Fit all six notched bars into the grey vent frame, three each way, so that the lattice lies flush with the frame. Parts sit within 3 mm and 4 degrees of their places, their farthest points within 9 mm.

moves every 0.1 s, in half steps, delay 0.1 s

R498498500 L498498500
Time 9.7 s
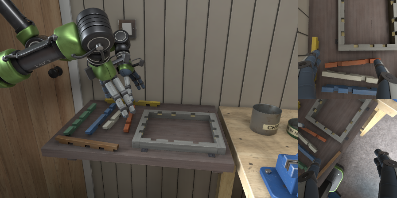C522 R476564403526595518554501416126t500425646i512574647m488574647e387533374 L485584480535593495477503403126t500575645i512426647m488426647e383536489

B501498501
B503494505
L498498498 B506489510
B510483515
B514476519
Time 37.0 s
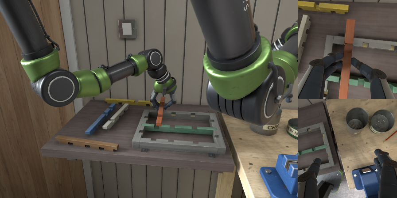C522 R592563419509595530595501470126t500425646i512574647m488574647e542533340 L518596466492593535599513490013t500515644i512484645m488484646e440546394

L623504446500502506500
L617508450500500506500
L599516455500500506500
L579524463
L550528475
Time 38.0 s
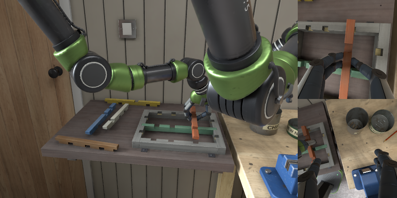C522 R592563418509595531595501470126t500425646i512574647m488574647e542533340 L546602454486592536598518489013t500515644i512484645m488484646e459538397

hold
L498500500
L498504500498500500500
L496508500496502500500
L496510500
L498512500496502500500
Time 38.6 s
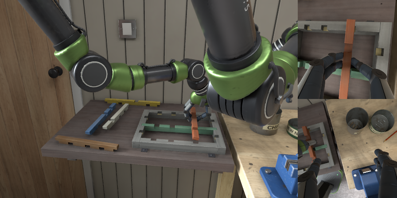C522 R592563418509595531595501470126t500425646i512574647m488574647e542533340 L546604454487593534598518489013t500515644i512484645m488484646e459538398

L498512500498500500500
L498514500i500516493m500518491
L496514498
L496514498502500500500
L496514498504500500500
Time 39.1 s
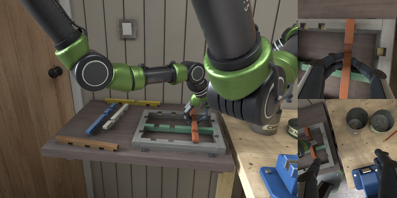C522 R592563418509595531595501470126t500425646i512574647m488574647e542533340 L546606454486593534598518488013t500515644i512484645m488485645e460538398

L498512500
L502508500504500500500
L504502498502500498500
L504500498502500496500
L504500498500500492500
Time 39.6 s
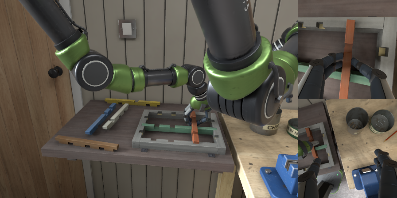C522 R592563418509595531595501470126t500425646i512574647m488574647e542533340 L547608454487592536598518489013t500515644i512484645m488484645e460538398

L502502498500500490500
L500504500498500488500
L498506500498500486500
L496506500498500486500
L494506500496500490500
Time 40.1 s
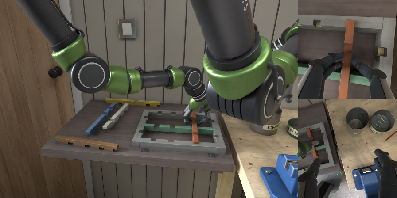C522 R592563419509595531595501470126t500425646i512574647m488574647e542533340 L546609454494593535599511489013t500514643i512484645m488484645e457539397

L494504500496500492500
L492502502
L490502500498500496500
L490502500
L494504500498500500500
